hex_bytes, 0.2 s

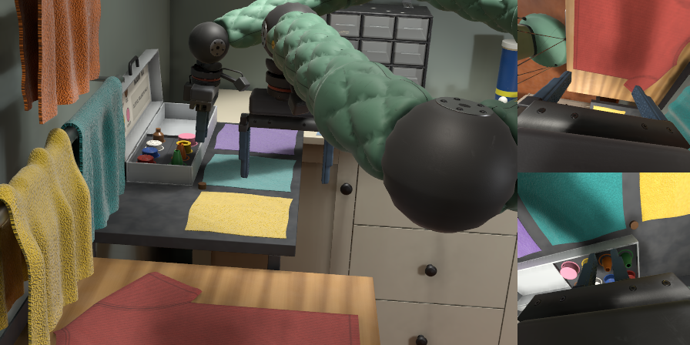R -103 610 1772, -6 100 1, -10 0 -99, 26. L 59 457 1170, 0 100 0, -99 0 10, 110. Base. Camera 708, 2 37 93, 100 -4 0

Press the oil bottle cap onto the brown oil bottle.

88F9A480E7F47B9800C3D8008008008008008000008008007FD
